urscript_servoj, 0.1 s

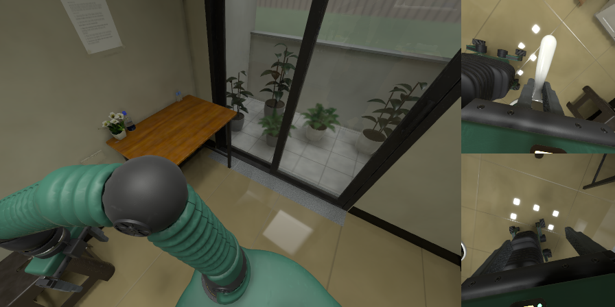R joints -1 9 -1 108 0 62 1, 438 -204 1072, 0 1 -100, 0 -100 -1, 110. L joints -15 21 -22 122 12 39 75, 420 212 945, 0 1 -100, 100 0 0, 19. Torso joints 647. Base. Head -86 45. Camera 39 -98 1637, 5 -70 -71, -100 -7 0
servoj([-0.0211, 0.1625, -0.0106, 1.8888, 0.0009, 1.0896, 0.0108]) # right
rq_move(0) # right
servoj([-0.2624, 0.3716, -0.3754, 2.1259, 0.2136, 0.6763, 1.3151]) # left
rq_move(210) # left
set_torso([0.647])
set_base([0.000, 0.000, 0.0000])
set_head([-1.4982, 0.7815])

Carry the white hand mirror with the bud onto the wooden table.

servoj([-0.0067, 0.1698, -0.0183, 1.8863, 0.0078, 1.0869, -0.0149]) # right
servoj([-0.2735, 0.3704, -0.3716, 2.1210, 0.2145, 0.6826, 1.3303]) # left
rq_move(255) # left
set_base([0.003, -0.012, -0.0202])
